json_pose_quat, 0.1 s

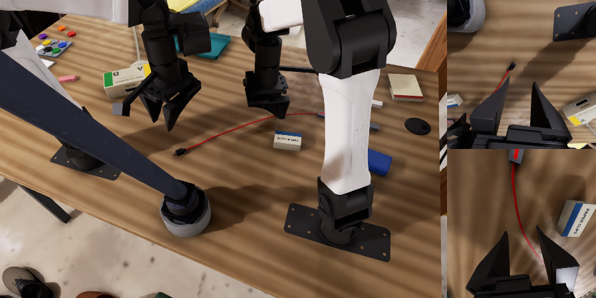R 345 -121 26, -8 -1 -100, -91 -41 7, 55. L 148 111 106, -2 2 -100, 31 95 1, 45. Camera -222 -197 570, 57 25 -78, 33 -94 -6
{"right": {"position": [0.345, -0.121, 0.026], "rotation": [0.025, 0.838, -0.544, -0.030], "gripper": 0.055}, "left": {"position": [0.148, 0.111, 0.106], "rotation": [0.010, -0.158, -0.987, -0.006], "gripper": 0.045}}

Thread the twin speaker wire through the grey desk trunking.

{"right": {"position": [0.339, -0.112, 0.026], "rotation": [0.025, 0.860, -0.508, -0.030]}, "left": {"position": [0.148, 0.111, 0.105], "rotation": [0.010, -0.157, -0.987, -0.006]}}
